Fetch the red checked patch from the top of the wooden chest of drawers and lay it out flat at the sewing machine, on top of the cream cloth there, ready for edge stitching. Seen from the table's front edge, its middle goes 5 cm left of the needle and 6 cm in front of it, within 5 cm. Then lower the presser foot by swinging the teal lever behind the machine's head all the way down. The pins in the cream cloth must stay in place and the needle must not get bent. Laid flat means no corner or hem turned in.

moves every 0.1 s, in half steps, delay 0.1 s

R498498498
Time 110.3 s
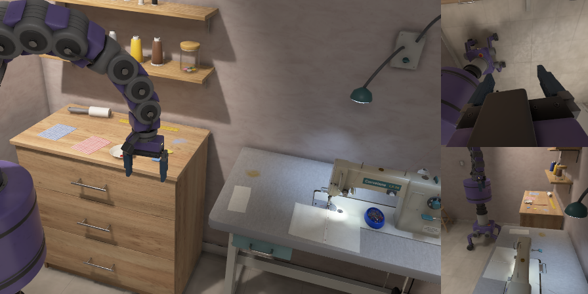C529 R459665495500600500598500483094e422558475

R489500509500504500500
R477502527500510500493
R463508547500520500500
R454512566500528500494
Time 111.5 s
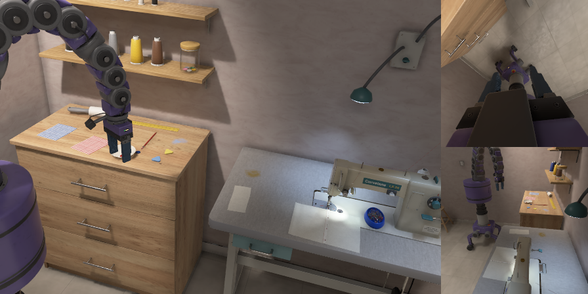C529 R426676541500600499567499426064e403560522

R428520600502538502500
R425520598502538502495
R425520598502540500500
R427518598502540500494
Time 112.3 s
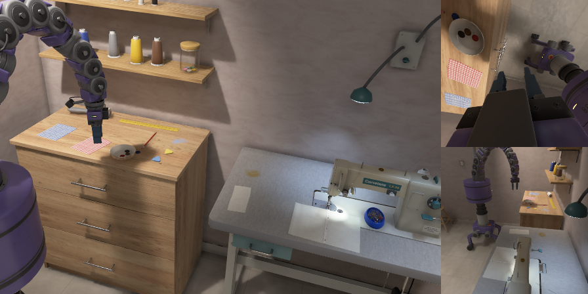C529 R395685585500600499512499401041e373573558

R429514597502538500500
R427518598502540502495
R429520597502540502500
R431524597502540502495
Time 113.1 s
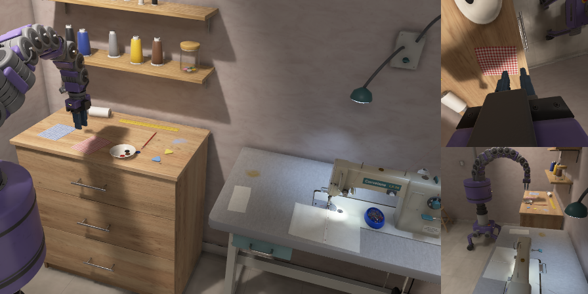C529 R367695624501600499458500409025e361594578

R483506526502512502500
R495500511502506502497
R500496500502502500497
hold
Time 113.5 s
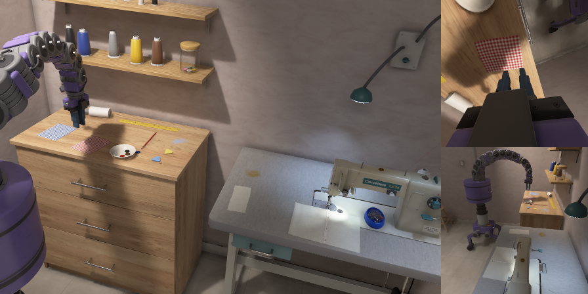C529 R364697628500600500453500412022e361597580

hold
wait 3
R501494496
R500494496
hold
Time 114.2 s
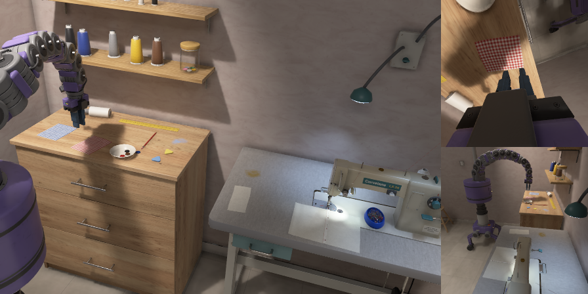C529 R364696628500600500453500412022e361597579

hold
R501500496
R503516492
R505536489
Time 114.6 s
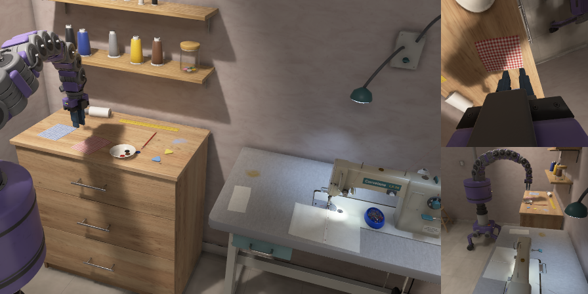C529 R364697627500600500453500412022e361597580

R504554485500502500500
R504564483500504500500
R504568485
R504568487500502500500
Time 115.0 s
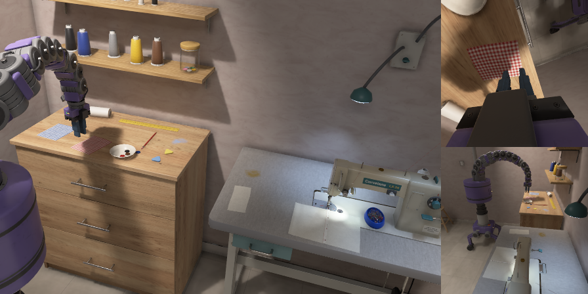C529 R365710625500600499452500412022e362607581

R503554494
R502534498
R500516496
hold
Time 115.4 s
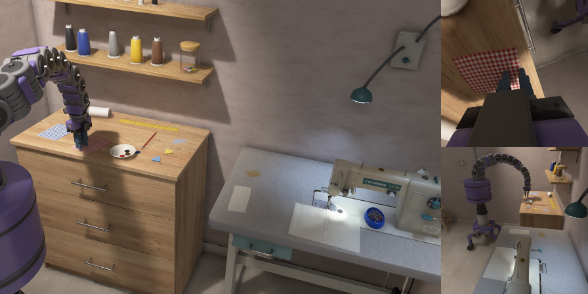C529 R365721624500600499451500413022e364614583

hold
hold
R500498498
R500500498
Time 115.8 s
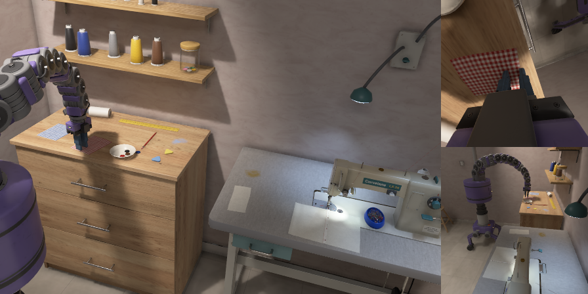C529 R365721623500600500451500413022e363613583

R500502498
R500504498
R500504498
R502502498
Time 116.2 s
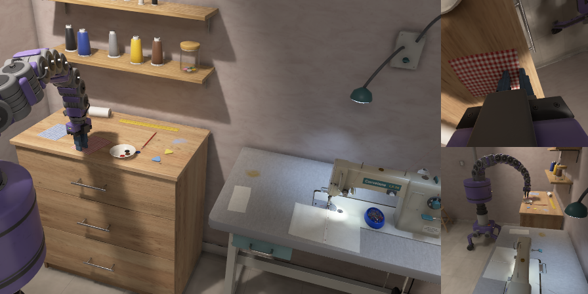C529 R365723623500600499451500413022e364615583

R502502498
R500502498
R500502498
R500498498
hold
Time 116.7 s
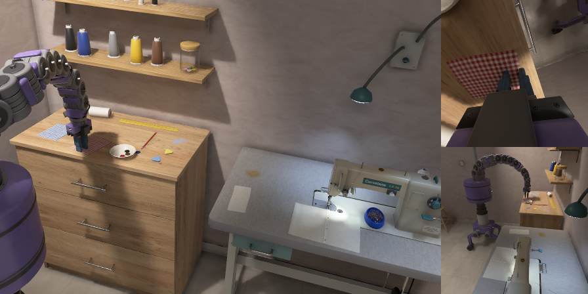C529 R365723623500600500451500413022e364615583

hold
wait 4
R500498500502500502500
R500500500
hold
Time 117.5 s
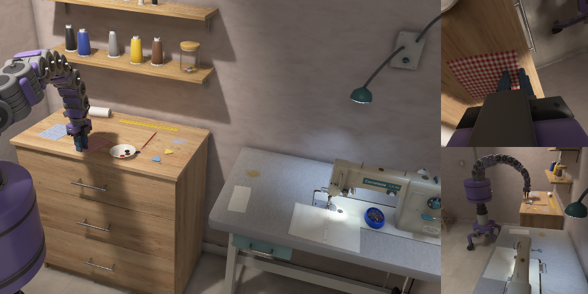C529 R365723623500600500451500413022e364615583

R500500498500502500494
hold
R500500498500502500490
hold
